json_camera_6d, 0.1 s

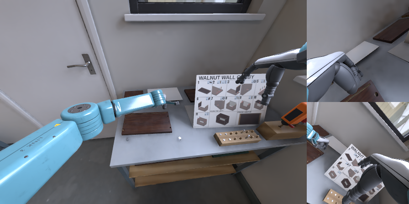R 327 -41 342, 0 74 67, 0 -67 74, 96, tips 15 -12 123, 21 106 124, 4 106 125. L 75 33 668, 23 65 72, 1 74 -67, 0, tips 21 -44 80, 17 -48 125, 6 -44 75. Base. Head 0 42. Camera 1296, 0 -74 -67
{"right": {"position": [0.327, -0.041, 0.342], "rotation": [-1.000, 0.001, 0.001, 0.000, -0.668, 0.744], "gripper": 0.096, "thumb": [0.015, -0.012, 0.123], "index": [0.021, 0.106, 0.124], "middle": [0.004, 0.106, 0.125]}, "left": {"position": [0.075, 0.033, 0.668], "rotation": [0.972, -0.166, -0.165, 0.012, 0.740, -0.673], "gripper": 0.000, "thumb": [0.021, -0.044, 0.080], "index": [0.017, -0.048, 0.125], "middle": [0.006, -0.044, 0.075]}, "base": [0.000, 0.000, 0.000], "head": [0.001, 0.732]}

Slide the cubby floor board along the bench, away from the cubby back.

{"right": {"position": [0.327, -0.041, 0.342], "rotation": [-1.000, 0.000, 0.000, 0.000, -0.668, 0.744], "gripper": 0.096, "thumb": [0.015, -0.012, 0.123], "index": [0.021, 0.106, 0.124], "middle": [0.004, 0.106, 0.125]}, "left": {"position": [0.076, 0.038, 0.674], "rotation": [0.971, -0.168, -0.168, 0.013, 0.743, -0.669], "gripper": 0.000, "thumb": [0.021, -0.045, 0.080], "index": [0.017, -0.048, 0.125], "middle": [0.006, -0.043, 0.074]}, "base": [0.000, 0.000, 0.000], "head": [0.001, 0.732]}
